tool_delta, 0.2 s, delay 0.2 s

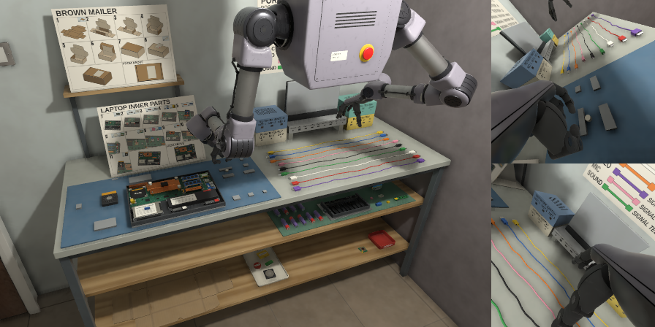R 476 641 1455, 0 100 0, -59 0 81, 96, tips 15 -12 123, 26 105 124, 5 106 125, -16 106 122, -40 102 103. L -98 767 1282, -1 100 0, -79 -1 -61, 10, tips 15 -29 108, 22 -64 109, 5 -43 74, -11 -40 66, -27 -38 59. Base. Camera 814, 0 52 86, 100 0 0

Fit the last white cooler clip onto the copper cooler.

R501500500500500500500t500500500i500500500m500500500r500500500 L502488507501500503499t500500500i500500500m500500500r500500500l500500500 B500500500
